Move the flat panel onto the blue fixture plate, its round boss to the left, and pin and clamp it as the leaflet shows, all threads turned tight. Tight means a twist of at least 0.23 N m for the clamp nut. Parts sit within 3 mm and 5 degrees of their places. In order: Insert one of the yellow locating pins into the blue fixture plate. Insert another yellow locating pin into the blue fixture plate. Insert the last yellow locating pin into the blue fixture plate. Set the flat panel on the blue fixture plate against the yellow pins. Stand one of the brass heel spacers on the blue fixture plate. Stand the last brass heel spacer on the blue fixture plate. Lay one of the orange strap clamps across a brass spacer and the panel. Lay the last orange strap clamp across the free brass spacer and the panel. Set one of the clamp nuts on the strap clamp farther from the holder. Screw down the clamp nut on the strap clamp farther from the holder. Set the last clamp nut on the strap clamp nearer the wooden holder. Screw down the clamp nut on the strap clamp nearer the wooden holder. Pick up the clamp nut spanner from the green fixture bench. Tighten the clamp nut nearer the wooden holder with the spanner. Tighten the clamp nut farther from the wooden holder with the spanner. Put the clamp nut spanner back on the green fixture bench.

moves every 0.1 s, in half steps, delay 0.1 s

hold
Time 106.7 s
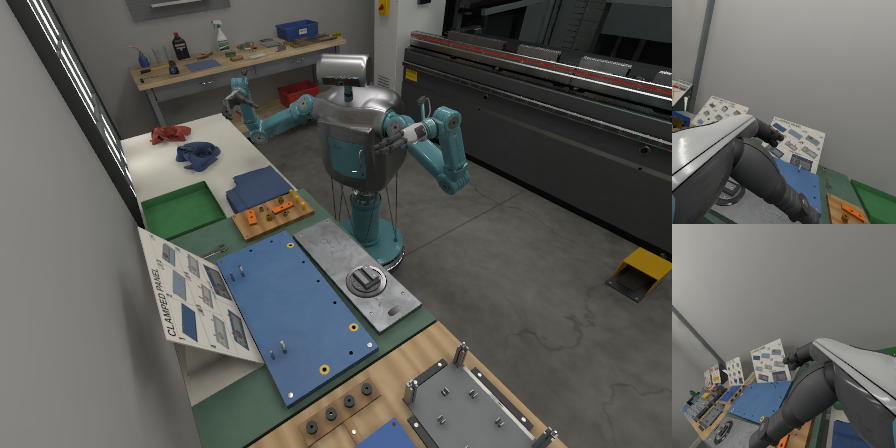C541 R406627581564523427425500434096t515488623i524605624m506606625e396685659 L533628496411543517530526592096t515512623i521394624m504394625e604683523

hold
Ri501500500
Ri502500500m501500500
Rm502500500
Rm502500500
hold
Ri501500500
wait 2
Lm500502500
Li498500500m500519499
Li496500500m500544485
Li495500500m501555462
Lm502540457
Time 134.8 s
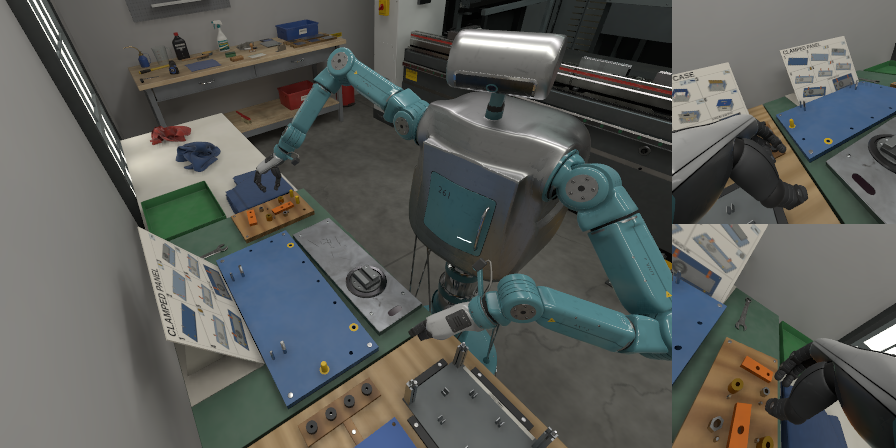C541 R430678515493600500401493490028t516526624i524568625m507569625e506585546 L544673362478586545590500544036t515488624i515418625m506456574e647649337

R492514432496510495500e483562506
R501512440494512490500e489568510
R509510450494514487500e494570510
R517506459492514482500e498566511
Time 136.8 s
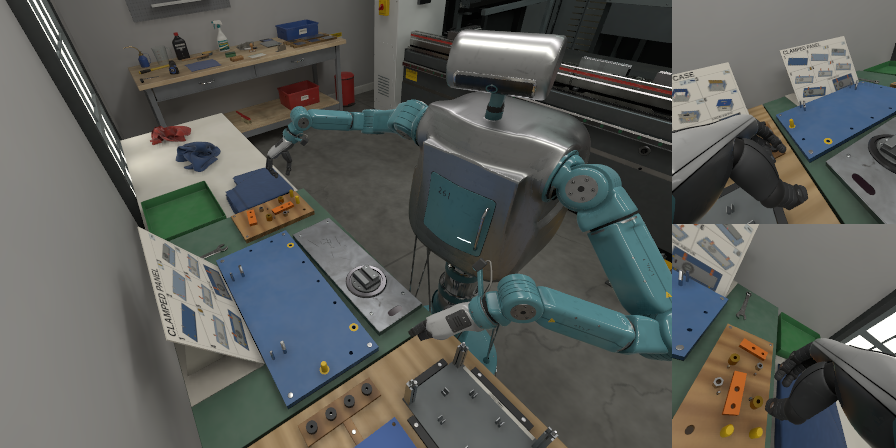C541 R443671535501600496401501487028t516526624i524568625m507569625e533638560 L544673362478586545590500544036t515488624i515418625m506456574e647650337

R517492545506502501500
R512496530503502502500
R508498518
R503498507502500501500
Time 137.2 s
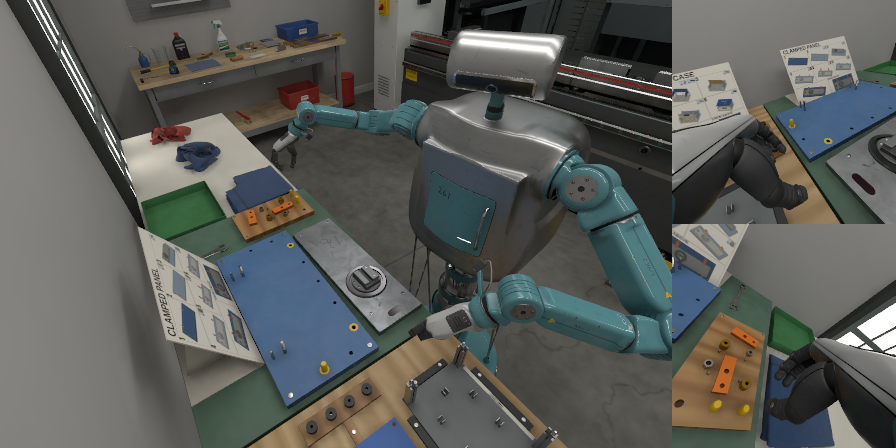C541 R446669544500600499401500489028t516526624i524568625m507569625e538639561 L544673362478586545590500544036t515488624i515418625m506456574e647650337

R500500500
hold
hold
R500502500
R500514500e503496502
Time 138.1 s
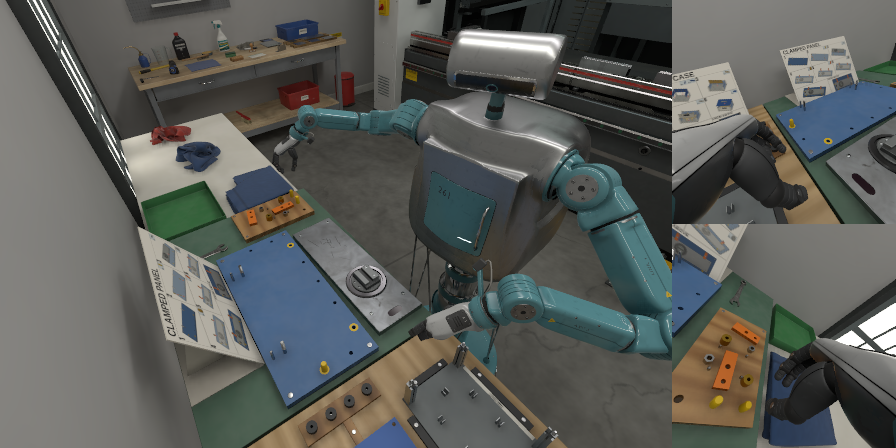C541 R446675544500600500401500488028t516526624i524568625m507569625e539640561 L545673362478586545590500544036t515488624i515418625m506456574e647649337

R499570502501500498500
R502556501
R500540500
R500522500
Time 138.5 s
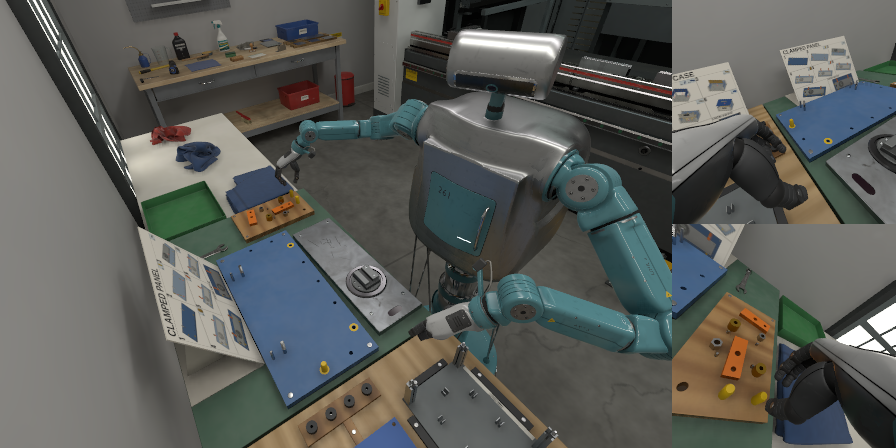C541 R446689545501600500401501488028t516526624i524568625m507569625e540644559 L544673362478586545590500544036t515488624i515418625m506456574e647649337

hold
hold
hold
hold
R501510498499502502500
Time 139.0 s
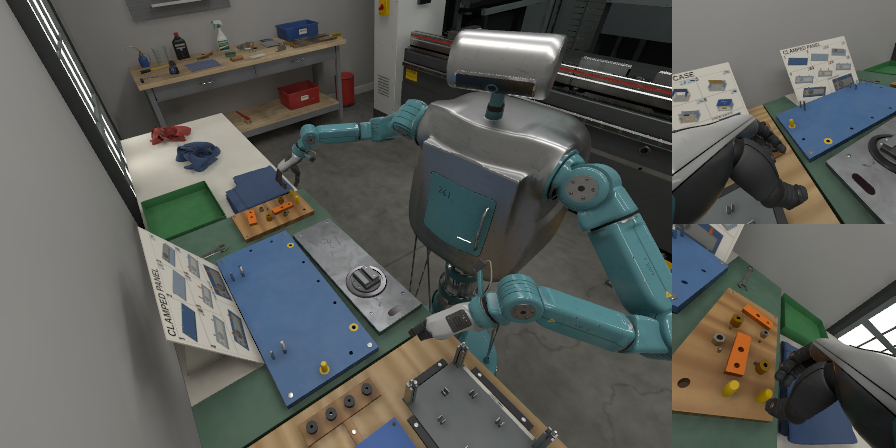C541 R446692545501600500401501488028t516526624i524568625m507569625e541645559 L544673362478586545590500544036t515488624i515418625m506456574e647649337

R499520497
R499532497
R498538499t500503500i500499500m500497500
R500532500t500506500i500496500m500495500
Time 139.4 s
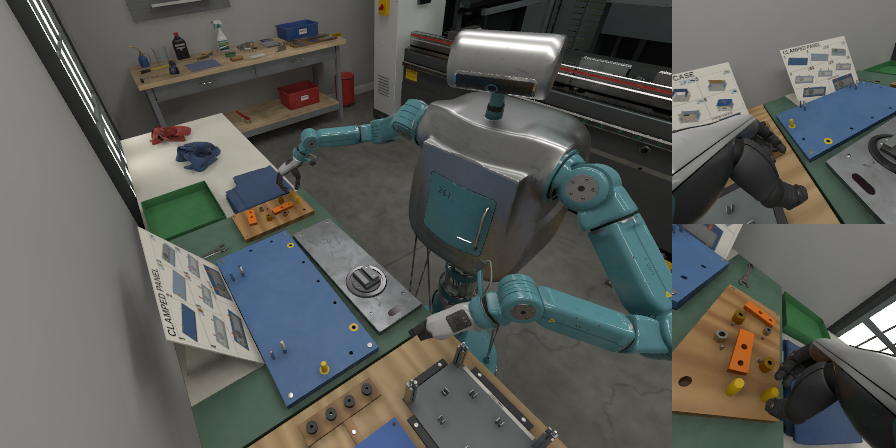C541 R446697544500600500401500489028t516526624i524568625m507569625e541647558 L544673362478586545590500544036t515488624i515418625m506456574e647649337

R500520500m500495500
R500510500t499505500i500496501m500494500
Rt499504500i500496500m500494500
Rt500504500i500495500m500494500
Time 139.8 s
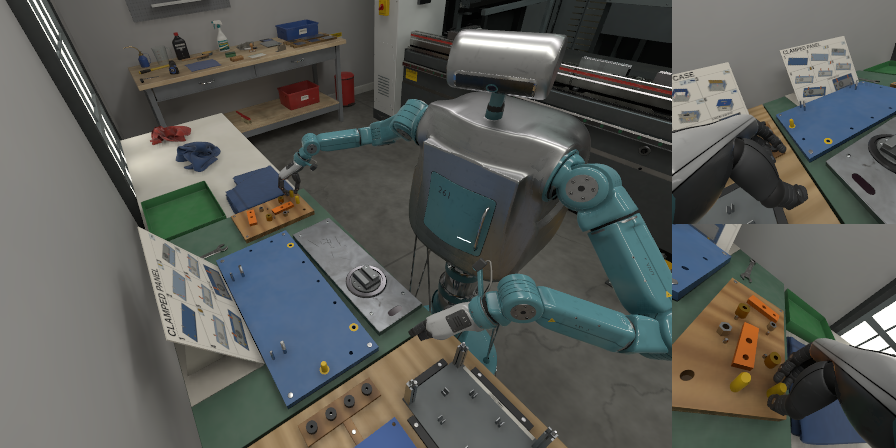C541 R446701544500600500401500489016t515532624i524564626m507562626e541648557 L544673362478586545590500544036t515488624i515418625m506456574e647649337

Rt500504500i500494500m500494500
Rt500499500m500499499
Ri500494500
Rt501506498i499498499m499496498
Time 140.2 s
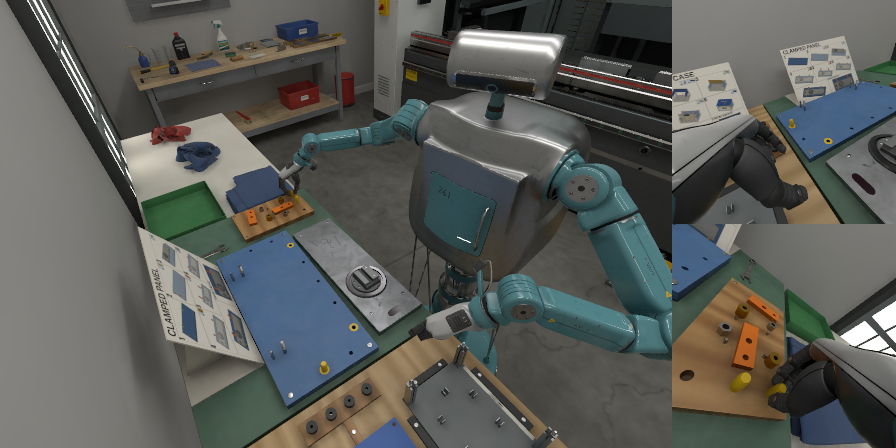C541 R446701544500600500401500489011t515532625i524558626m507559626e541648557 L544673362478586545590500544036t515488624i515418625m506456574e647649337

Rt501514496i498496498m499493498
Rt502518495i498495498m499492498
R500494500t501516495
R500484500t501514496i499493498m500492497
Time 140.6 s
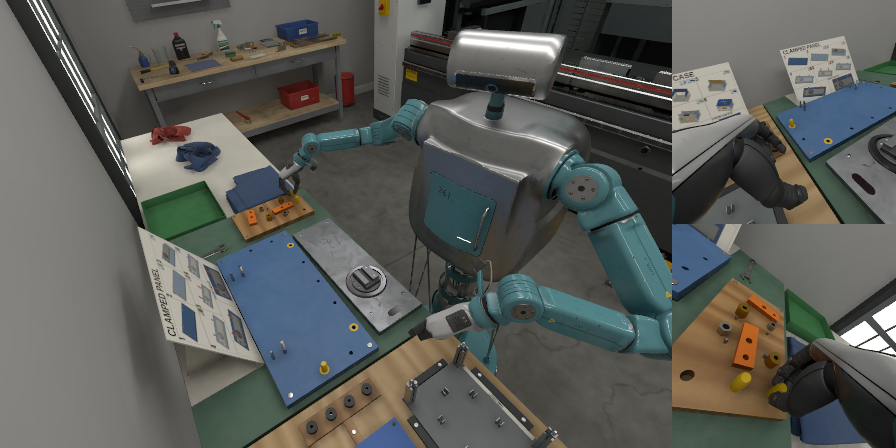C541 R446700544500600500401500489007t515536624i524558626m506558626e541648557 L544673362478586545590500544036t515488624i515418625m506456574e647649337

R501466498i499492497
R502450492500498500500
R508440470497496501500t501515495m499491496e502480513
R517440436496492500500t501517494i498493497m499491495
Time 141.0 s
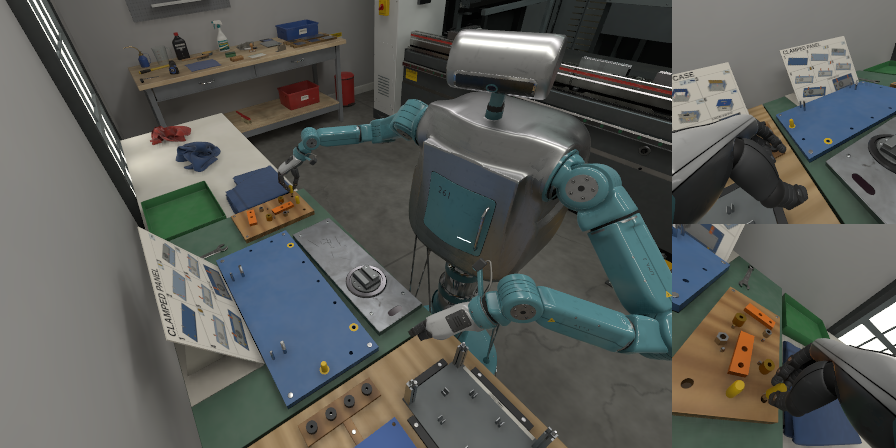C541 R446693543500600500401500488007t515535625i524557625m506557626e541647558 L544673362478586545590500544036t515488624i515418625m506456574e647649337

R527446407489490498500t501519493i498492497m499490495
R533456389485488498500t501520493m500490495
R537468380479486497500
R539476376475486495500t501519493
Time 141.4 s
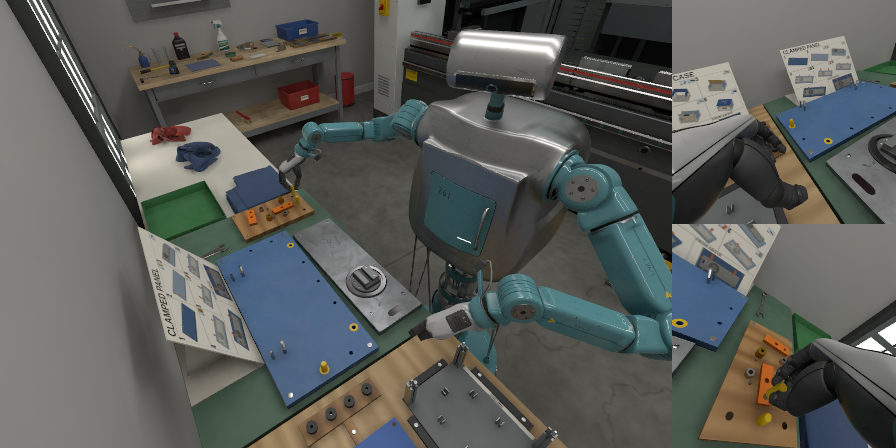C541 R452682523501600492402499481006t516536624i524557625m506557626e542645559 L544673362478586545590500544036t515488624i515418625m506456574e647650337

R540480375472484493500
R540484375471482494500e486510489
R541490376472482493500
R541492376473480491500
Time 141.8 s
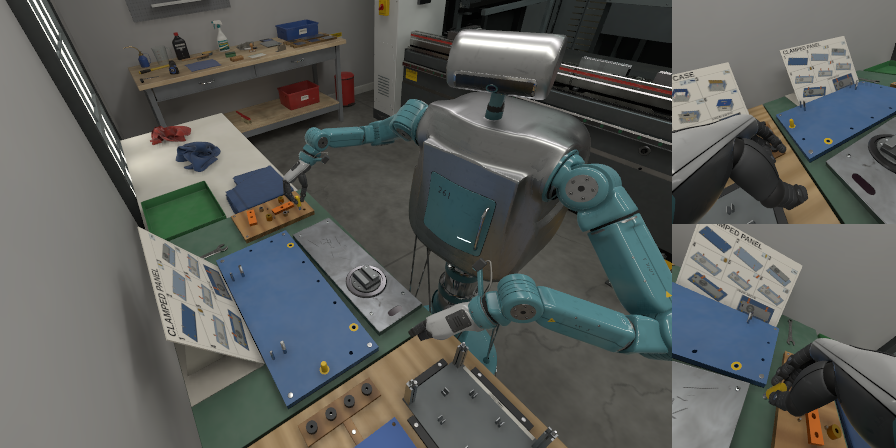C541 R462678493508595471405499469007t516536624i524557625m506557626e539648556 L544673362478586545590500544036t515488624i515418625m506456574e647649337

R541494373478480494500
R542496371484480495500
R544498371492480498500
R544500371499480502500
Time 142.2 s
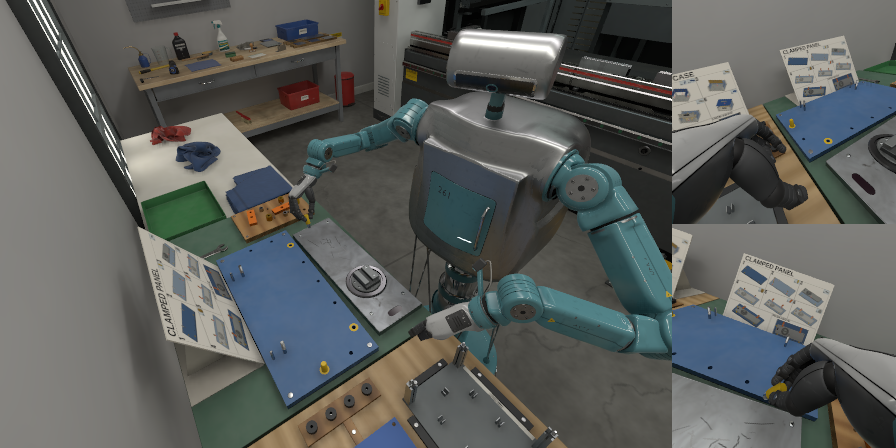C541 R470677469516591463410498457007t516536624i524557625m506557626e532650553 L544673362478586545590500544036t515488624i515418625m506456574e647649337

R546502369506482506500e420518439
R546504369511482509500e423536410
R546506369515482514500t500519493m499489494e432554380
R548508368520482517500e445558358
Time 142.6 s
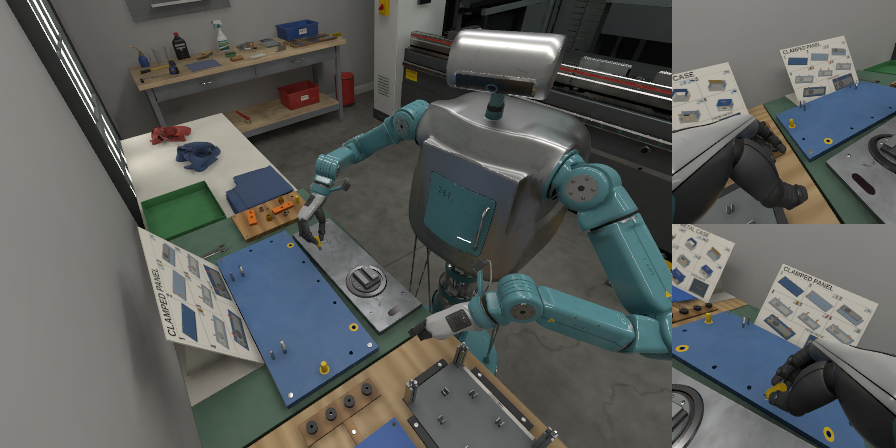C541 R480678442516594471416497445007t516536624i524557625m506557626e516654540 L544673362478586545590500544036t515488624i515418625m506456574e647649337

R551512367522482518500
R551512367521484519500
R552518373519486518500
R553522376516486516500
